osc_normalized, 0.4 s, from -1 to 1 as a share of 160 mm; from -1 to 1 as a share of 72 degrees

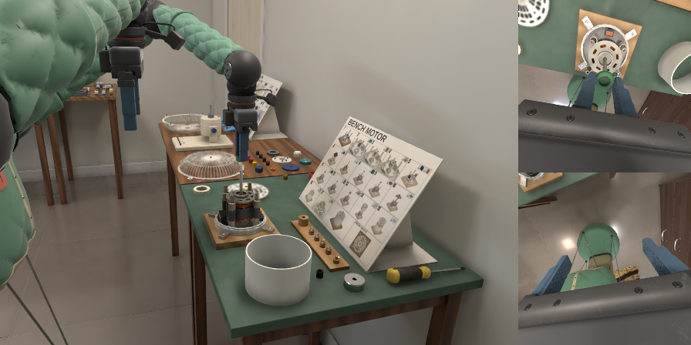R 453 -183 369, 0 0 -100, 0 -100 0, 110. L 693 24 217, 0 0 -100, 8 -100 0, 26. Camera 511 -948 540, 21 91 -35, 98 -22 3

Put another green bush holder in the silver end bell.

[0.001, -0.002, -0.001, 0.000, 0.000, 0.000, -1.00, -0.003, 0.000, -0.384, 0.000, 0.000, 0.000, 1.00]
